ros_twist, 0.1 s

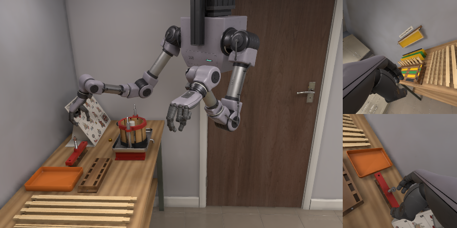R 545 -449 229, -24 2 -97, 90 -37 -23, 48, tips 15 15 124, 23 78 126, 5 78 125, -11 40 66, -27 38 59. L 508 288 410, 29 6 -95, -96 0 -29, 22, tips 15 -28 124, 22 -66 126, 5 -65 125, -11 -40 66, -27 -37 60. Base. Camera 1123 978 815, -61 -71 -36, -75 66 -3

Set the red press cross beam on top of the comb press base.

right_twist: {linear: {x: 0.036, y: -0.022, z: -0.041}, angular: {x: -0.06, y: -0.17, z: -0.35}}
right_gripper: {position: 0.049}
right_thumb: {thumb_x: 0.000, thumb_y: 0.000, thumb_z: 0.000}
right_index: {index_x: 0.000, index_y: 0.000, index_z: 0.000}
right_middle: {middle_x: 0.000, middle_y: 0.000, middle_z: 0.000}
right_ring: {ring_x: 0.000, ring_y: 0.000, ring_z: 0.000}
right_little: {little_x: 0.000, little_y: 0.000, little_z: 0.000}
left_twist: {linear: {x: 0.000, y: 0.000, z: 0.000}, angular: {x: 0.00, y: 0.00, z: 0.00}}
left_gripper: {position: 0.022}
left_thumb: {thumb_x: 0.000, thumb_y: 0.000, thumb_z: 0.000}
left_index: {index_x: 0.000, index_y: 0.000, index_z: 0.000}
left_middle: {middle_x: 0.000, middle_y: 0.000, middle_z: 0.000}
left_ring: {ring_x: 0.000, ring_y: 0.000, ring_z: 0.000}
left_little: {little_x: 0.000, little_y: 0.000, little_z: 0.000}
cmd_vel: {linear: {x: 0.000, y: 0.000}, angular: {z: 0.00}}
